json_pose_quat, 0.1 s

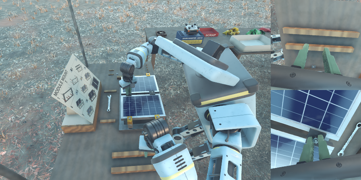R 531 -120 928, 0 0 -100, 74 67 0, 12. L 365 331 989, 1 0 -100, 100 1 1, 34. Base. Camera 405 607 1643, 8 -72 -69, -99 -10 0
{"right": {"position": [0.531, -0.120, 0.928], "rotation": [0.000, -0.406, -0.914, 0.001], "gripper": 0.012}, "left": {"position": [0.365, 0.331, 0.989], "rotation": [0.006, 0.705, 0.709, 0.003], "gripper": 0.034}, "base": [0.000, 0.000, 0.000]}

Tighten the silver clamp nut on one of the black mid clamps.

{"right": {"position": [0.531, -0.119, 0.928], "rotation": [0.001, -0.618, -0.786, 0.001], "gripper": 0.007}, "left": {"rotation": [0.005, 0.704, 0.710, 0.003]}}
